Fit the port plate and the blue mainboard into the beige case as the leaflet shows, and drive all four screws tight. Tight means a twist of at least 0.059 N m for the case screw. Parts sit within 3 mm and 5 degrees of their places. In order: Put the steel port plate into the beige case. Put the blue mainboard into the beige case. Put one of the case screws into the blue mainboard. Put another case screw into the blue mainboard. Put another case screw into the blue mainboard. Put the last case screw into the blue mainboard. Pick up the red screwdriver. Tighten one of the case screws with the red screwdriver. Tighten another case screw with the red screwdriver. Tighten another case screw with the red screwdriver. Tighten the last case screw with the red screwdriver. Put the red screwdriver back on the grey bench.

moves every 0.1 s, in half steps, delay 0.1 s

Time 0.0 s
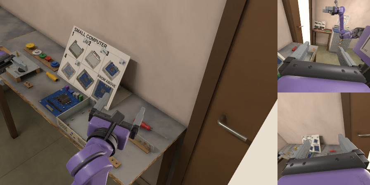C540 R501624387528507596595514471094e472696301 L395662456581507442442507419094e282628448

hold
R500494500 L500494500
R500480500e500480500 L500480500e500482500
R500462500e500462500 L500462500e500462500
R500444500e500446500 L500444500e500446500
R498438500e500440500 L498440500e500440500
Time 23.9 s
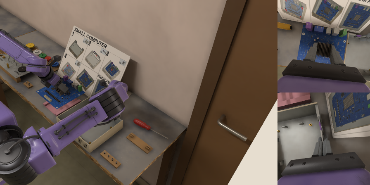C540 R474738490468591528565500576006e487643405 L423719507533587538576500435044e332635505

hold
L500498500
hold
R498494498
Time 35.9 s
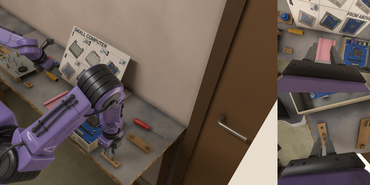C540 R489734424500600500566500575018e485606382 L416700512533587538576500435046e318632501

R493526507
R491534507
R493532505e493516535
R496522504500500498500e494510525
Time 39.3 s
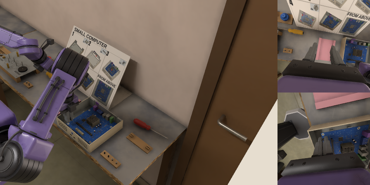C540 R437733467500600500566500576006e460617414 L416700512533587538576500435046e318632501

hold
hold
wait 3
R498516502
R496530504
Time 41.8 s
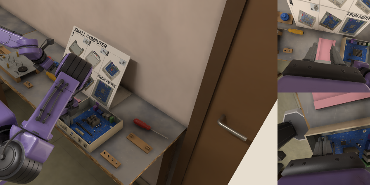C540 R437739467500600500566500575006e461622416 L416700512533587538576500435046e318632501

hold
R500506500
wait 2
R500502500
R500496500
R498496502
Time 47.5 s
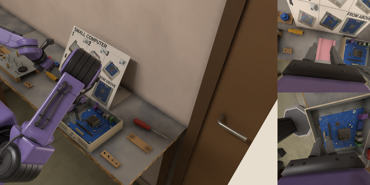C540 R451724455500600501566500576018e473608399 L416700512533587538576500435046e318632501

R607500408498502500500e552480421
R607502408
R607502408
R607502408
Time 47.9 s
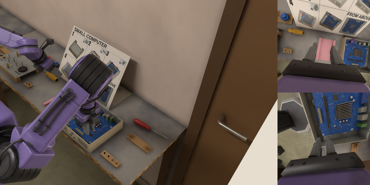C540 R466724443500600501566500575018e479605389 L416700512533587538576500435046e318632501

R607500408e539494411
R605502410
R598506417
R579520433
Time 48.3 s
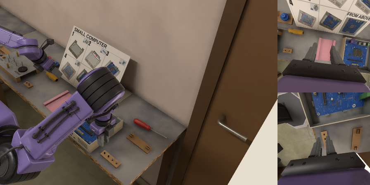C540 R483724429500600501566500575018e487604375 L416700512533587538576500435046e318632501

R555536453
R533552475
R515558489
R504546496
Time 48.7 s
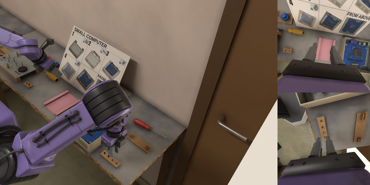C540 R493728420500600501566500575018e491607368 L416700512533587538576500435046e318632501

hold
hold
hold
hold
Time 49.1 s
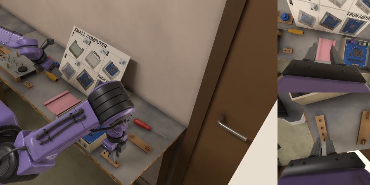C540 R494734420500600500566500575018e492610371 L416700512533587538576500435046e318632501

hold
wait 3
R489512509e496502522
R480524518e494510540
R478532520
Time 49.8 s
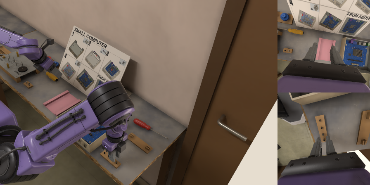C540 R493735420500600500566500575018e492610374 L416700512533586538576500435046e318632501

R485532515
R491522507
hold
hold
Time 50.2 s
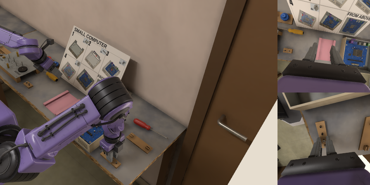C540 R491739423500600500566500575018e492612378 L416700512533587538576500435046e318632501

R500502500500500500482
R500500500
hold
hold
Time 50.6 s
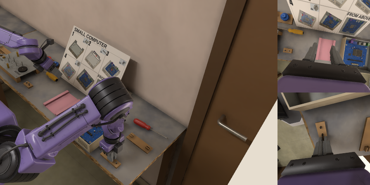C540 R490739423500600500566500575006e492613379 L416700512533587538576500435046e318632501

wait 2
R500484500
R500466502
R497440508
R492424517
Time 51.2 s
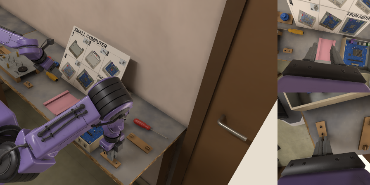C540 R491735423500600500566500575006e491611376 L416700512533587538576500435046e318632501

R480426540
R468438565e476478518
R455462596e475496556
R445480615e472510580
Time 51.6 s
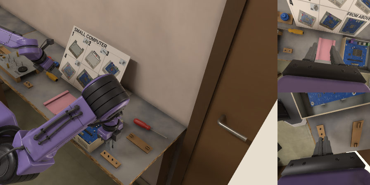C540 R488726429500600500566500575006e489607374 L416700512533586538576500435046e318632501

R440494627e471524594
R437498631e469530595
R435500632e465536595
R435500632e461542593
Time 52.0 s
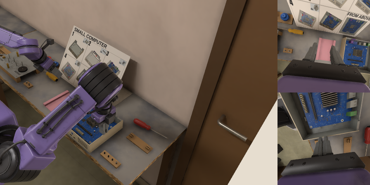C540 R479724448500600499566501575006e484609387 L416700512532587538576500435046e318632501

R435500634e455546590
R435500634502498500500e449550588
R435500634e445558587
R437500633e440562583
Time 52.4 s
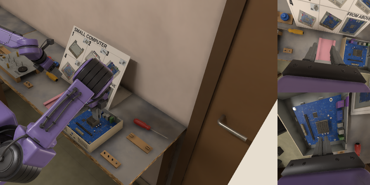C540 R467724471500600499566501575006e476618405 L416700512533587538576500435046e318632501

R437500629e436568578
R444504619e433570570
R457518590
R474532558
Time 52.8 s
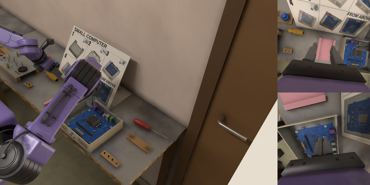C540 R459724488500600499566501575006e468626415 L416700512533587538576500435046e318632501

R487532527
hold
hold
R502502500
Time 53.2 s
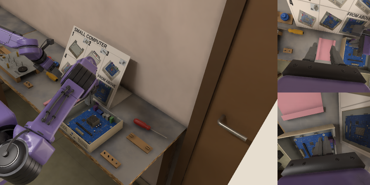C540 R456729493500600500566500575006e463634419 L416700512533587538576500435046e318632501

hold
hold
hold
hold
hold
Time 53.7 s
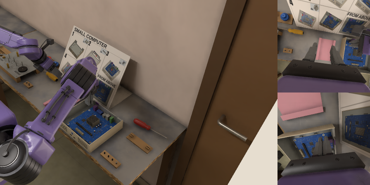C540 R457729493500600500566500575006e463634419 L416700512533587538576500435046e318632501

R498518500
R496536502
R496550502
R496552502502500500500
R496542502
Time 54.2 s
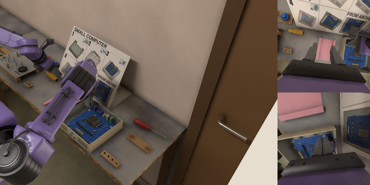C540 R456733493500600499566501575006e463637420 L416700512533587538576500435046e318632501

R496532500
R498524500
R500518500
hold
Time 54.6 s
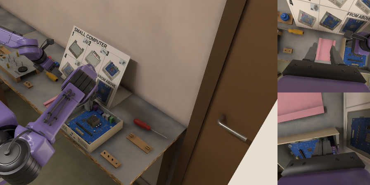C540 R455739493500600500566500575006e463641421 L416700512533587538576500435046e318632501

hold
hold
R500502498500500500514
R500502498500500500508
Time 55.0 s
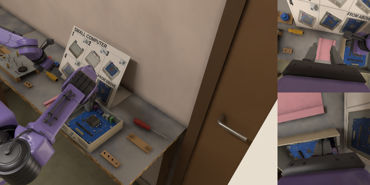C540 R455740493500600501566500575007e463642421 L416700512533586538576500435046e318632501

hold
hold
R500496500500500500503
R500482500
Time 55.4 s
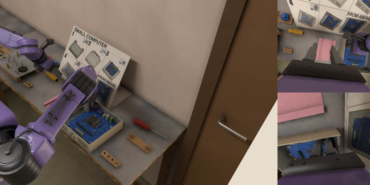C540 R456740493500600501566500575015e463642421 L416700512533587538576500435046e318632501

R500462500
R502434500
R505414494
R515418471e517424473
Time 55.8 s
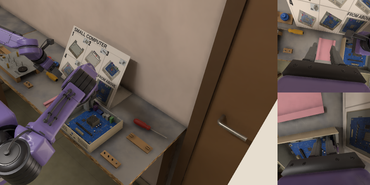C540 R456734493500600501566500575018e464636420 L416700512533587538576500435046e318632501

R530434443
R547460412
R559480391
R566494378
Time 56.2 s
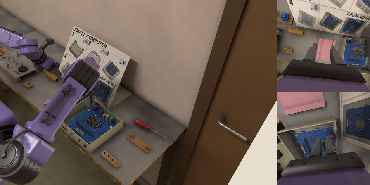C540 R460724485500600501566499575018e470624412 L416700512533587538576500435046e318632501

R569498372e560440417
R567500370
R567500370
R567502370
